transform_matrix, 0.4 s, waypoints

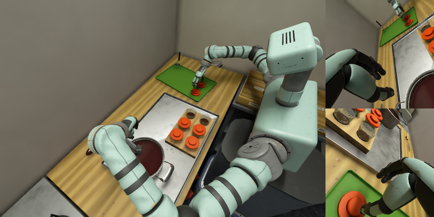R 484 -224 104, -1 1 -100, 26 97 1, 56, tips 12 5 105, 18 73 106, 3 73 105. L 521 357 264, 10 -15 -98, -37 91 -17, 27, tips 12 -19 105, 17 -58 105, 4 -59 105. Base. Camera 246 563 772, 36 -54 -76, -84 -54 -2
right matrix: -0.966 0.260 -0.005 0.484 0.260 0.966 0.011 -0.224 0.008 0.009 -1.000 0.104; gripper: 0.056; thumb: 0.012 0.005 0.105; index: 0.018 0.073 0.106; middle: 0.003 0.073 0.105
left matrix: -0.922 -0.374 0.103 0.521 -0.386 0.911 -0.145 0.357 -0.040 -0.174 -0.984 0.264; gripper: 0.027; thumb: 0.012 -0.019 0.105; index: 0.017 -0.058 0.105; middle: 0.004 -0.059 0.105
base: 0.000 0.000 0.000

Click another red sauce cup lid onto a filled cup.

right matrix: -0.976 0.216 -0.002 0.496 0.216 0.976 -0.001 -0.311 0.002 -0.001 -1.000 0.077
left matrix: -0.922 -0.374 0.102 0.521 -0.386 0.911 -0.145 0.357 -0.039 -0.173 -0.984 0.264; gripper: 0.026; thumb: 0.012 -0.020 0.105
